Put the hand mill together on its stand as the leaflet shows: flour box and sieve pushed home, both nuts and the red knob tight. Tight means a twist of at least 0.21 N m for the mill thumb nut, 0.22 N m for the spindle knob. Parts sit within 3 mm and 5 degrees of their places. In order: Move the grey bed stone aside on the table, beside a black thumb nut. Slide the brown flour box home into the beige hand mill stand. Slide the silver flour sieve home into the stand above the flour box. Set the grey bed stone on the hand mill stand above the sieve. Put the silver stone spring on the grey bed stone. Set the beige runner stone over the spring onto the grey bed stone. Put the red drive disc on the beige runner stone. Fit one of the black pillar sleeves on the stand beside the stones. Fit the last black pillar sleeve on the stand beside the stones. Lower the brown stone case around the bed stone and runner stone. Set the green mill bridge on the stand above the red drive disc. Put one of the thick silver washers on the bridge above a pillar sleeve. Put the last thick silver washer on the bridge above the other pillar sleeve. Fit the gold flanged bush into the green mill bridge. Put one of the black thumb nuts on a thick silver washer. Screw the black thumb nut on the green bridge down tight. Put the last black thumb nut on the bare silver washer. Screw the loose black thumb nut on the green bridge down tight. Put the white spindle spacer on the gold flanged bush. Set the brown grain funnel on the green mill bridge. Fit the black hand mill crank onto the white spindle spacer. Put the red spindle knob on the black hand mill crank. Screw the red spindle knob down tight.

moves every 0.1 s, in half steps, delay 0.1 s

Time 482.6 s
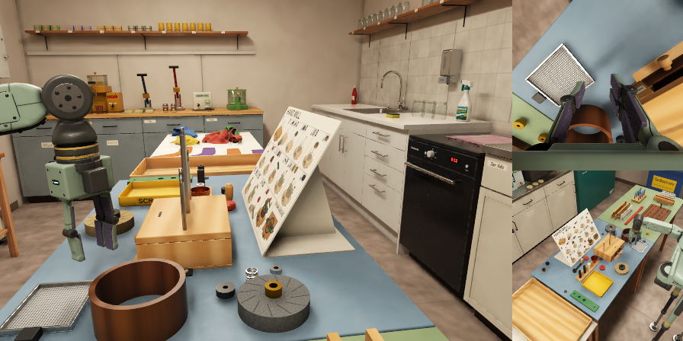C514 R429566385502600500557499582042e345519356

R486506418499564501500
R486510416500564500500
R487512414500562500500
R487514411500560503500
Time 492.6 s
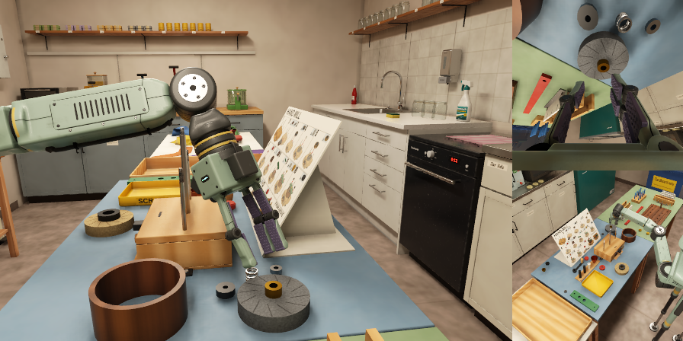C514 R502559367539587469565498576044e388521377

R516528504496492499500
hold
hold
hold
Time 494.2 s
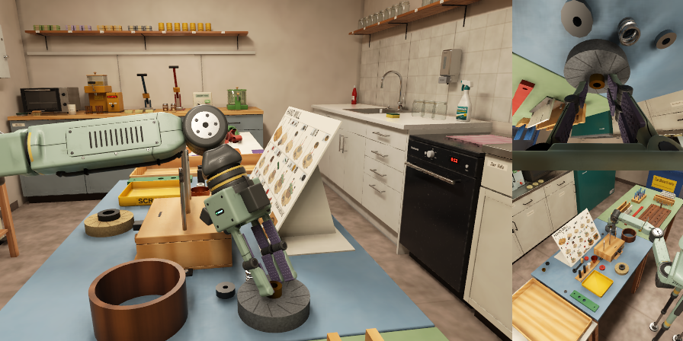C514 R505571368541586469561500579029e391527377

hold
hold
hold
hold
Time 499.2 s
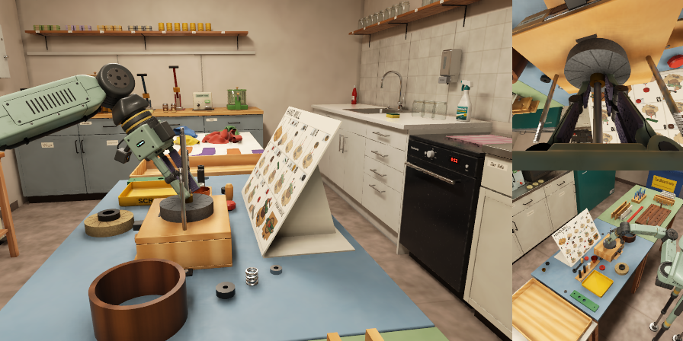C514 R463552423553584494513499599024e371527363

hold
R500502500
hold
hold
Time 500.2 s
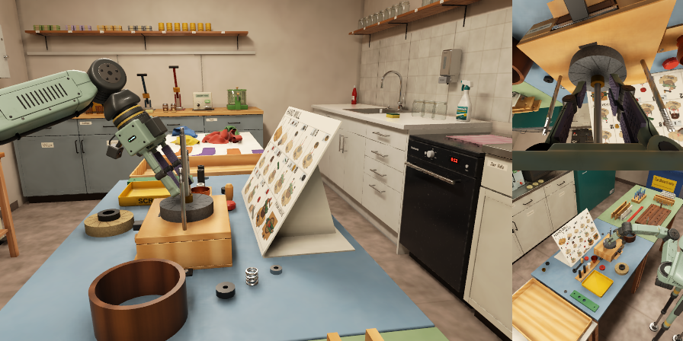C514 R457549423554584494513499599039e368525362

R462472503497466509500
R463484504496456510500
R463506504499452510500
R466526504500452508500
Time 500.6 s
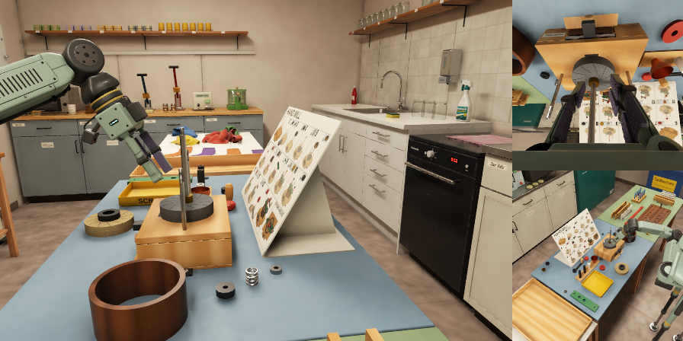C514 R448543424549587505489501599041e363526359

R475536504500460506500
R483534503499470504500
R490520502500484503500
R497506500
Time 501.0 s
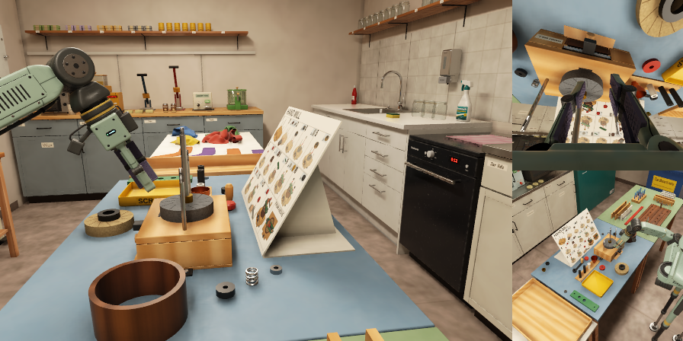C514 R442549425542589518461500592041e360535357

hold
hold
B500499499
B502497491
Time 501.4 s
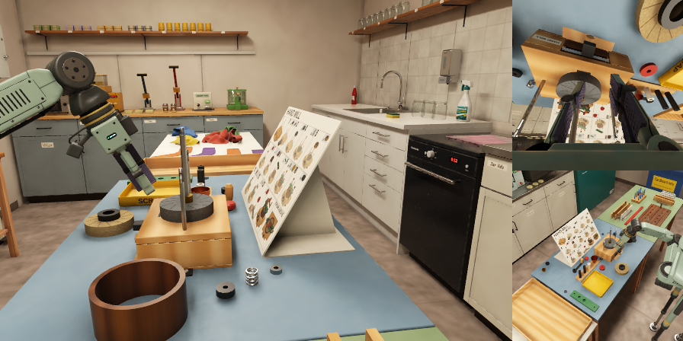C514 R442550425541589519459499591041e359536357

B505492475
B507487458
R501502496 B509482446
B511480438
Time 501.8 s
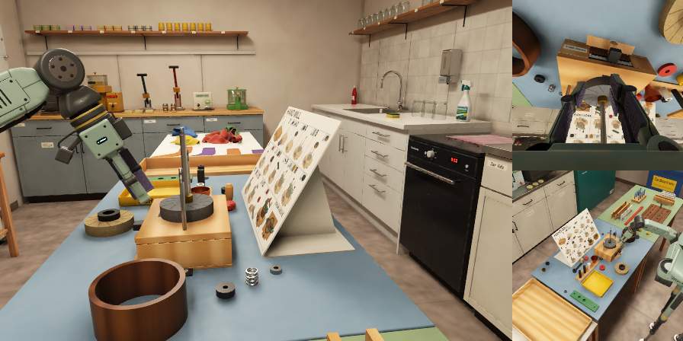C514 R444550403543589514469500595041e355536344

B511480437
B510482445
B508485456
B505491471
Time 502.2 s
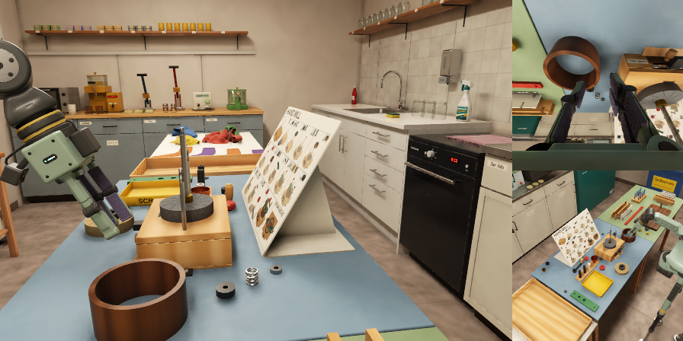C514 R444550371545589508484499599041e348536328

hold
hold
hold
hold
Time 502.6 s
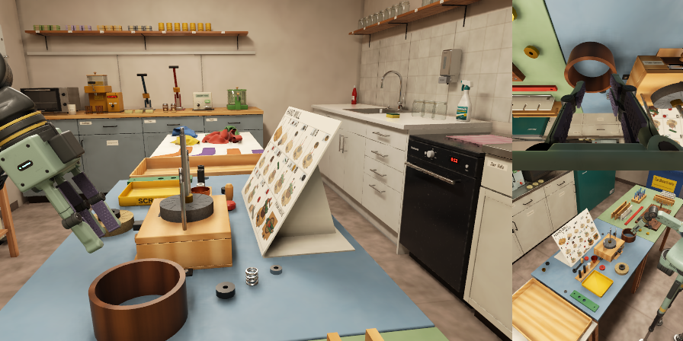C514 R443550364545589507487499599041e345536323

hold
hold
R514488505
R534480513
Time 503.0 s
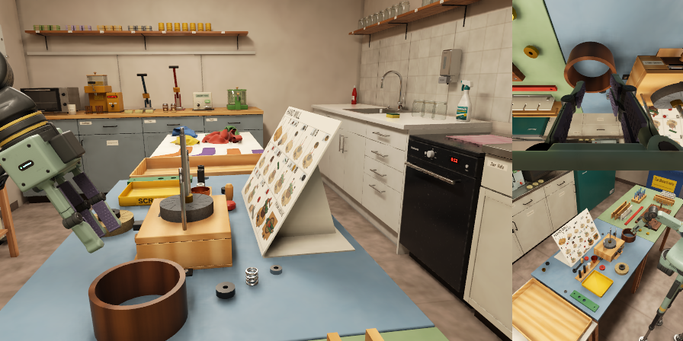C514 R443549364545589506487499599041e345536323

R565492525
R587512532
R600528536
R608538540
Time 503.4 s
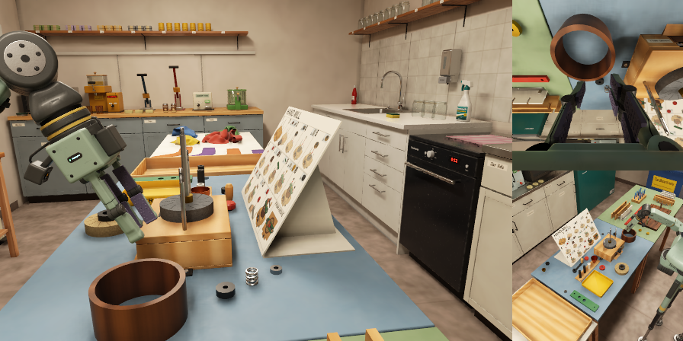C514 R459549370544589507487499599041e357532325

R606544539
R605548537
R603552539
R598552536
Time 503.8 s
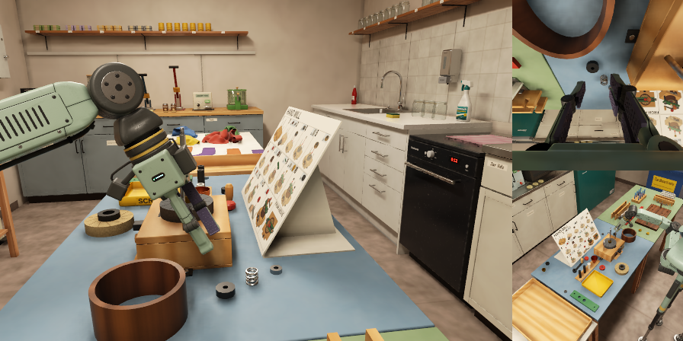C514 R481559378544590506487499599041e378532331

R579546530
R557536521
R529520510
hold
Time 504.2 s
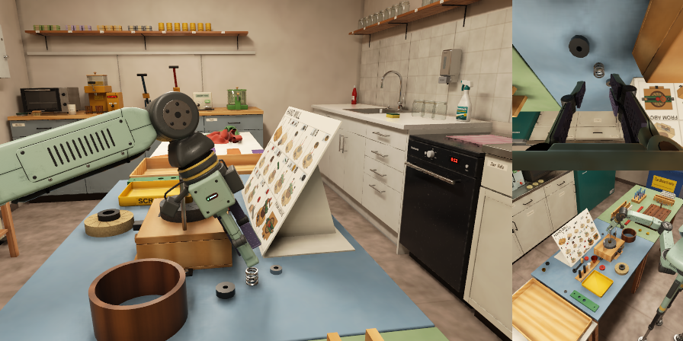C514 R497567384544590506487499599041e392534338

hold
R500500500
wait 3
R501500501
hold
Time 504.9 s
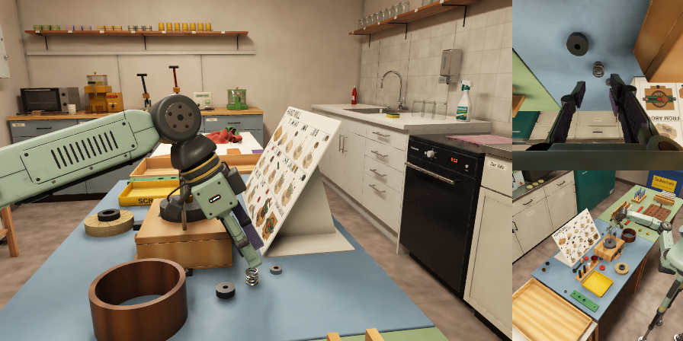C514 R497568384545589506487499599041e392535339

hold
hold
R499522501
R499544504
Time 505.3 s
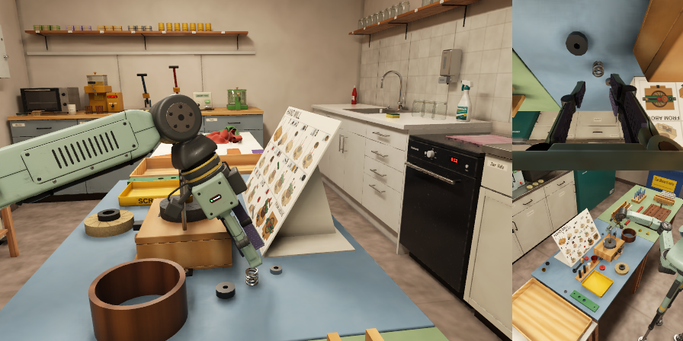C514 R497568384545589506487499599041e393535339

R500542503
R499526501
R497512500
hold
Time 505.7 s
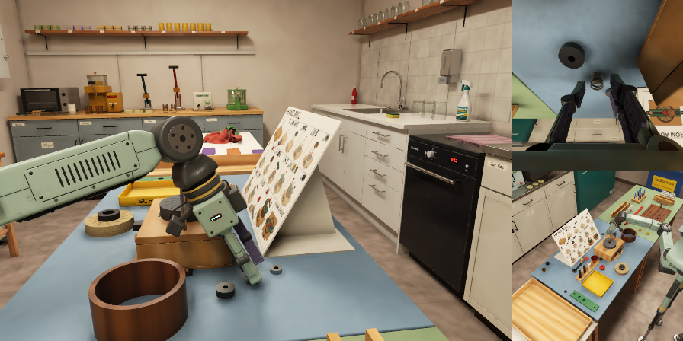C514 R497576385545589506487499599041e392539338

hold
R500500500500500500476
hold
hold
hold
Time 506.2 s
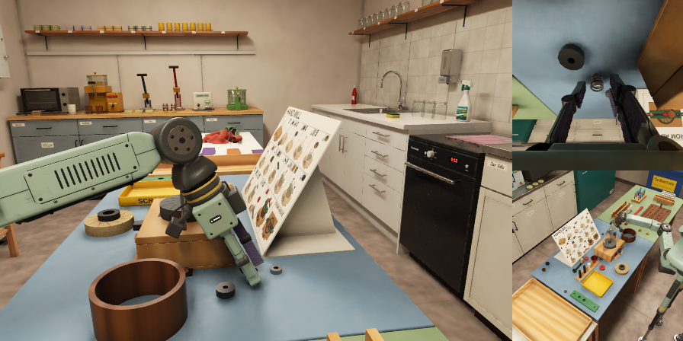C514 R497576385545589506487499599037e392539338

hold
hold
hold
R500500500500500500494
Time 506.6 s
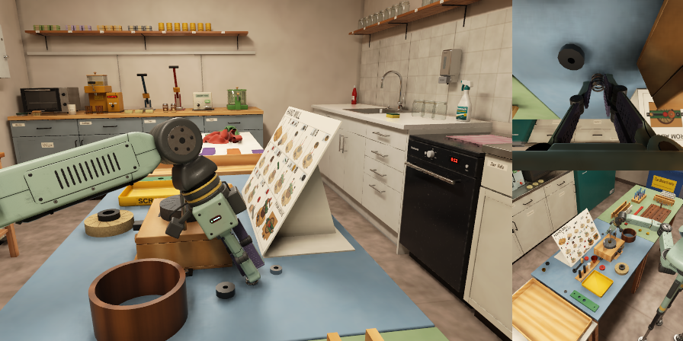C514 R497576385545589506487499599021e392539338

hold
hold
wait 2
R497462503e503488503
R490422510
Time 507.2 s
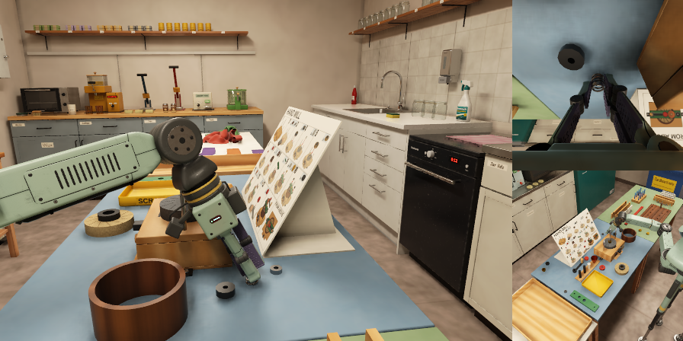C514 R497576385545589506487499599021e392539338

R481396523
R471390534
R463386542
R458386548
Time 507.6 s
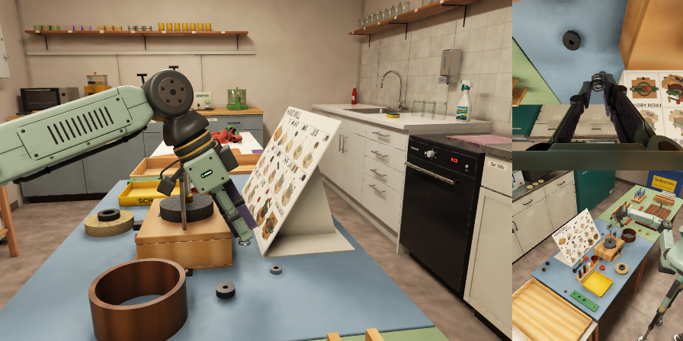C514 R493556389545589506487499599021e392529340

R455394551
R451394556
R448400558
R446402561
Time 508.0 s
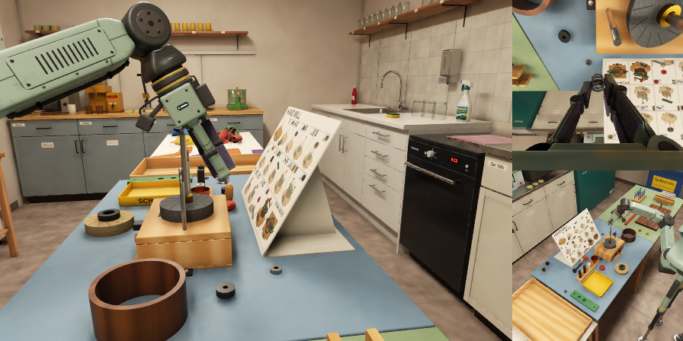C514 R483532400545589506487500599021e392515344

R443406564
R440414567
R444440563
R452468554
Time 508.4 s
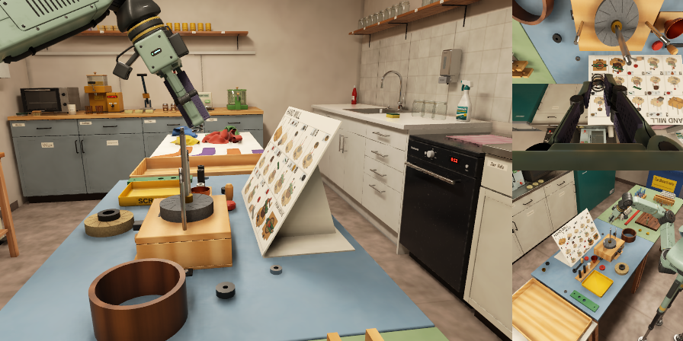C514 R471512414545589506487500599021e392501350

R469504537
R482526522
R495524509
R500510500
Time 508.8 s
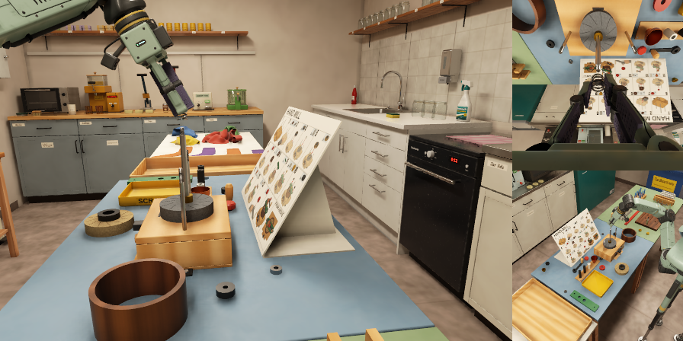C514 R463510423545589506487500599021e391498352

hold
R500500500
R500500500
R500508500
R500516497
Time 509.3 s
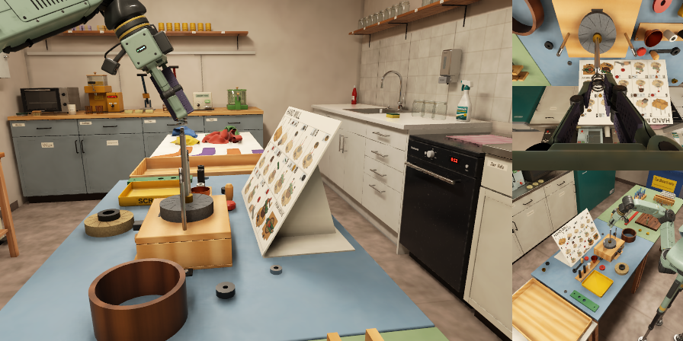C514 R463512423545589506487499599021e392499352

R500522497
R499524499
R500530500e504522490
R501540499
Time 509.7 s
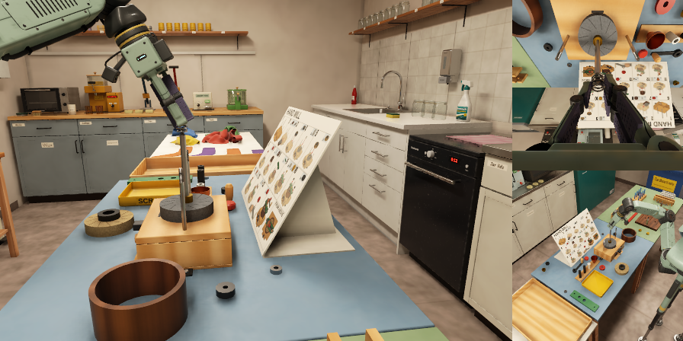C514 R463516422545589506487499599021e391501350

R500558500
R500572500
R500578500
R500580500
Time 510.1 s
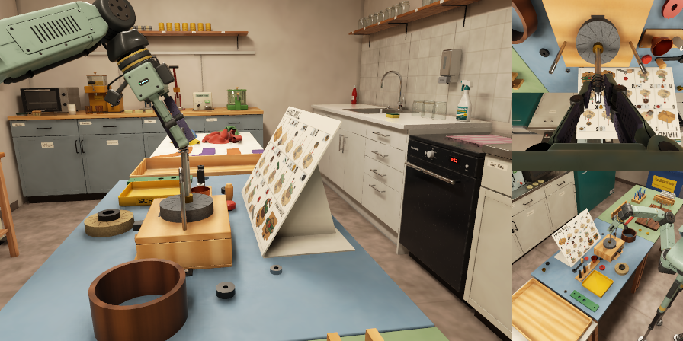C514 R463528422545589506487499599021e392507347

R499578501
R499570501
R499550499
R500530500
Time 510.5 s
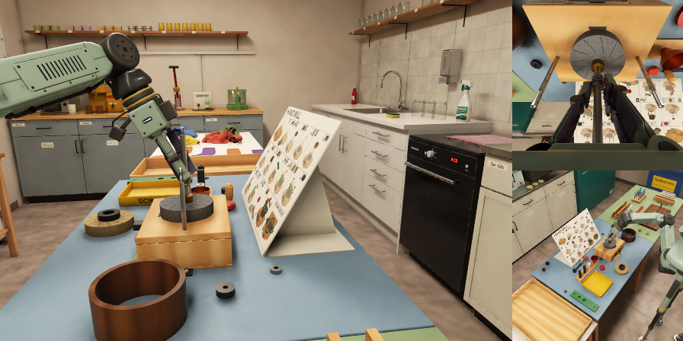C514 R463544423545589506487500599021e392515344

R500512500
hold
hold
R500500500500500500513
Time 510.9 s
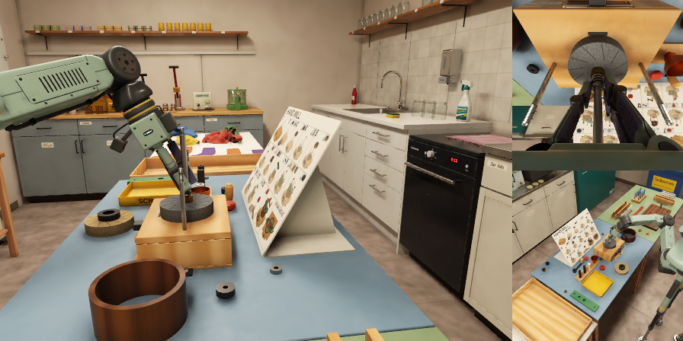C514 R463548422545589506487499599021e392516343

hold
hold
R500500500
hold
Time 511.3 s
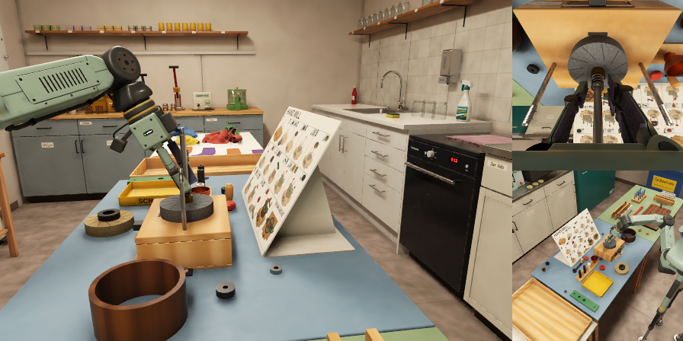C514 R463548422545589506487499599034e392516343

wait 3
R474482495
R449466493500500500534
R441462499500504500500
R444470511500510503500
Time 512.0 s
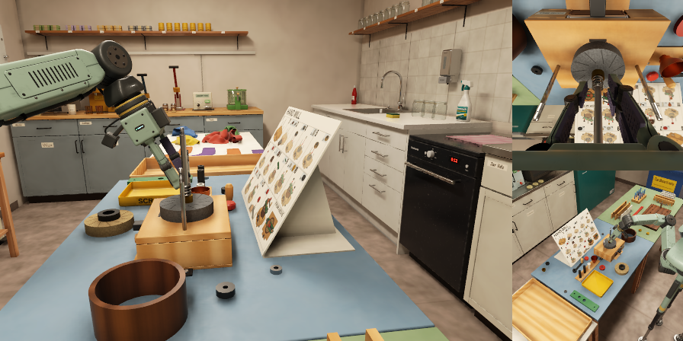C514 R458545422545589506487499599035e389515341

R443490523500520506500
R439510536502534507500
R435526543500546508500e533464538
R432534543500552508500e547472549
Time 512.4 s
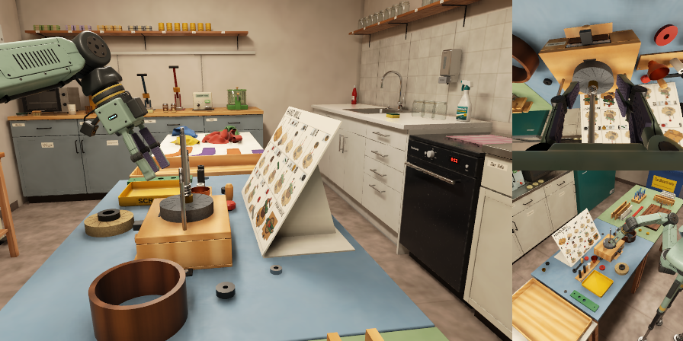C514 R445542426543590500502498600065e387507344

R431540542500558506500e546464559
R433540539499560504500e552472565
R435542538499558501500e552476570
R435544538499556501500e558488576
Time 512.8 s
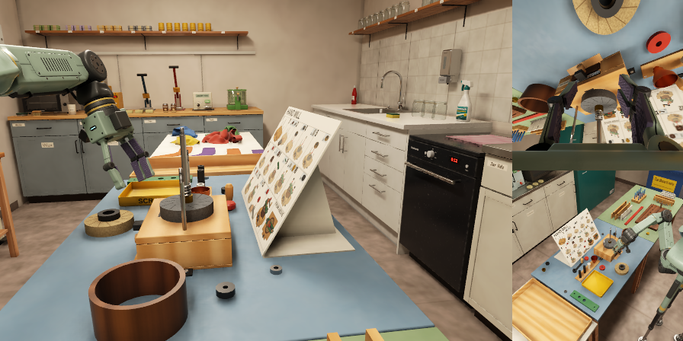C514 R430550435536592483542500591068e397500356

R435546538499554499500e558494579
R439546536497546497500e557504580
R450540530497534497500e542502566
R460532523499522499500e526498551
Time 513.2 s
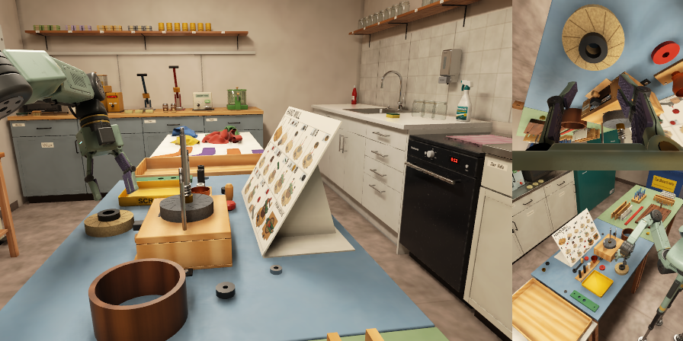C514 R417560443529591469573500568068e409498373

R476518514
hold
hold
R501500499500500500500
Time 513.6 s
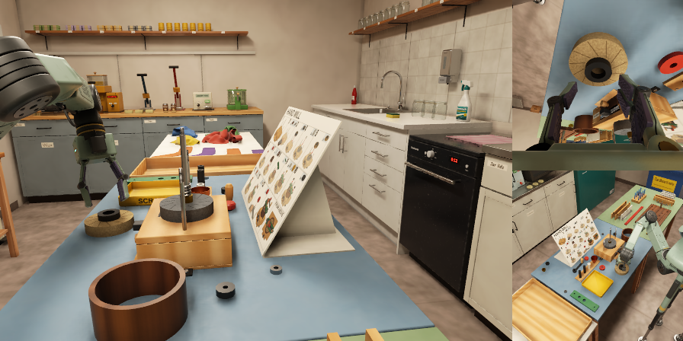C514 R411564447526590465579500561068e413498380

R500502500
R501518501
R501534501
R500534500
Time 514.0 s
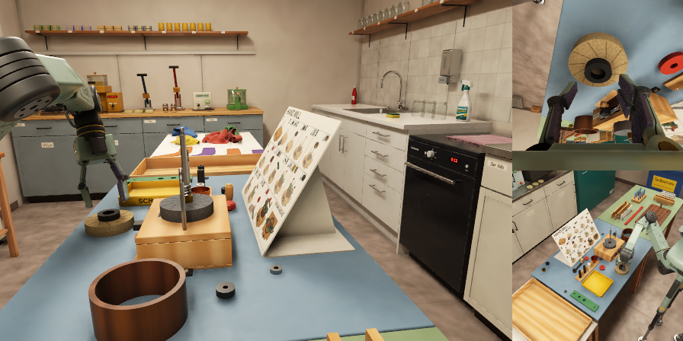C514 R411566447526590465580500561068e413498380

R500522500
R500510500
hold
hold
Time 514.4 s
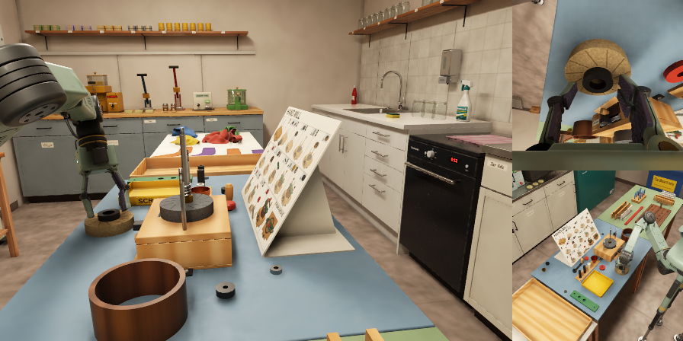C514 R411571447526590465579500561068e415500381

R500500500503500500460
R500500500501500499460
R500500500500500500460
R500500500499500501460
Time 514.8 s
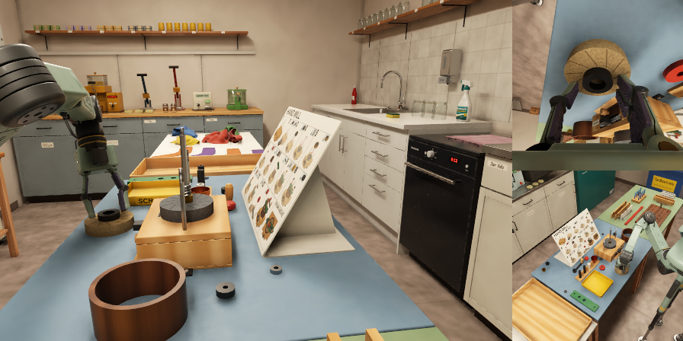C514 R411571447527590466579499561060e414500381

R500500500500500500460
R500500500500500500460
R500500500500500500490
R500500500500500500490
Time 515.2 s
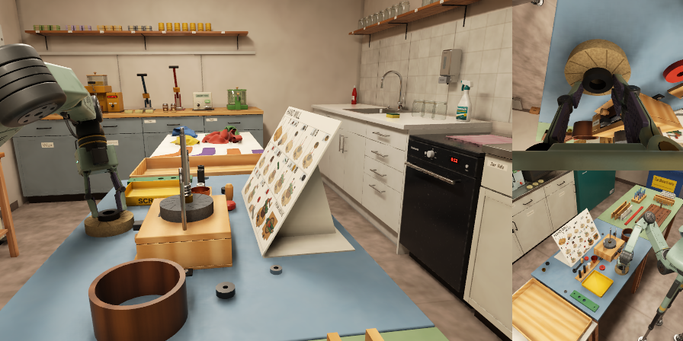C514 R411571447526590466580500561048e415500381

R500500500500498500490
hold
hold
hold
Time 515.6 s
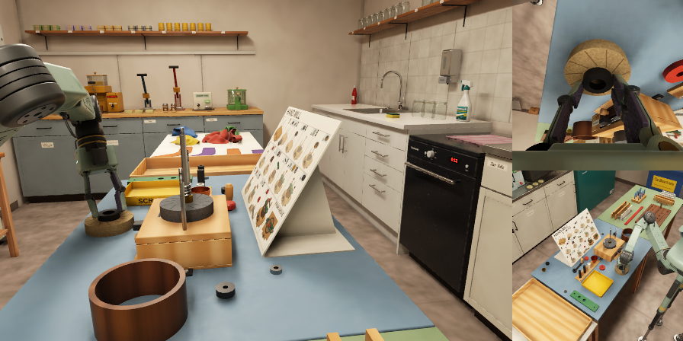C514 R411571447527590466579499561047e414500381

hold
R503462500500498500500
R507424498500492500500
R518394492500482500490
R529380486500472500490
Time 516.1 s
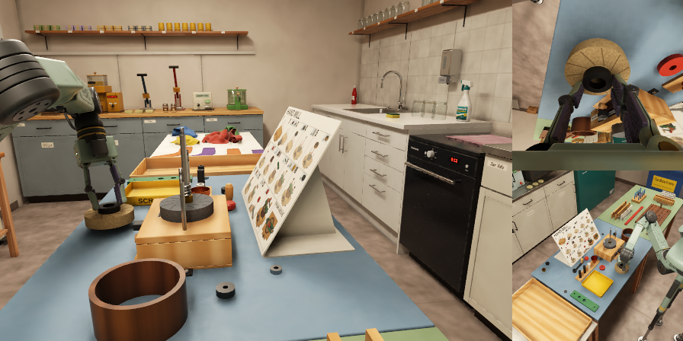C514 R412563446528590467577499563046e412498378

R543376480499464499490
R552382477499458499500
R560392474499456499500e467500453
R565398471500454497500e463496455
